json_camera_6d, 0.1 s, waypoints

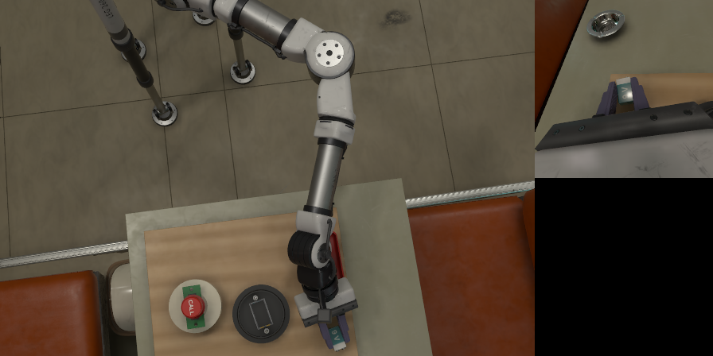R 141 325 1175, 28 86 43, -94 34 -7, 25. Camera 2121, 0 -18 -98
{"arm": {"position": [0.141, 0.325, 1.175], "rotation": [0.205, 0.383, -0.901, -0.938, 0.340, -0.069], "gripper": 0.025}}

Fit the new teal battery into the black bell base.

{"arm": {"position": [0.111, 0.309, 1.147], "rotation": [0.201, 0.382, -0.902, -0.938, 0.341, -0.064], "gripper": 0.013}}
